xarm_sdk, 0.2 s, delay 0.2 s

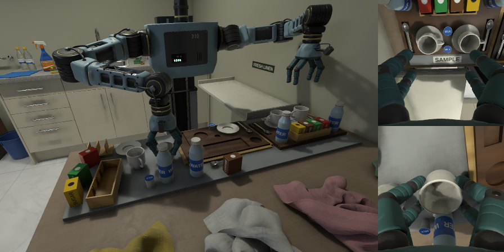R 440 -187 60, 1 0 -100, 27 96 0, 40, tips 19 -28 130, 19 28 131, -19 28 131, -19 -28 131. L 390 398 222, 0 0 -100, -5 -100 0, 79, tips 19 48 131, 19 -47 132, -19 -48 131, -19 48 131. Base. Camera 984 -259 420, -86 25 -45, 30 95 -4
right.set_servo_cartesian([440.3, -186.9, 59.9, -180.0, 0.4, 164.6])
right.set_gripper_position(304)
right.move_thumb(18.9, -28.2, 130.5)
right.move_index(18.6, 27.9, 130.9)
right.move_middle(-18.6, 28.0, 130.6)
right.move_ring(-18.6, -28.2, 130.7)
left.set_servo_cartesian([389.8, 397.5, 222.4, -179.8, -0.1, -2.7])
left.set_gripper_position(604)
left.move_thumb(18.6, 48.2, 131.2)
left.move_index(18.6, -47.4, 131.6)
left.move_middle(-18.6, -48.1, 131.3)
left.move_ring(-18.6, 47.7, 131.2)
base.move(0.0, 0.0, 0.0)

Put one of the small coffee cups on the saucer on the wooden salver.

right.set_servo_cartesian([440.3, -187.4, 73.8, -180.0, 0.4, 164.6])
right.set_gripper_position(196)
right.move_thumb(18.9, -24.7, 130.0)
right.move_index(18.6, 21.4, 129.9)
right.move_middle(-18.6, 22.5, 129.7)
right.move_ring(-18.6, -21.8, 129.8)
left.set_servo_cartesian([389.7, 397.6, 222.4, -179.8, -0.2, -2.7])
left.move_thumb(18.6, 48.2, 131.8)
left.move_index(18.6, -46.9, 131.4)
left.move_middle(-18.6, -48.4, 131.3)
left.move_ring(-18.6, 48.4, 131.2)
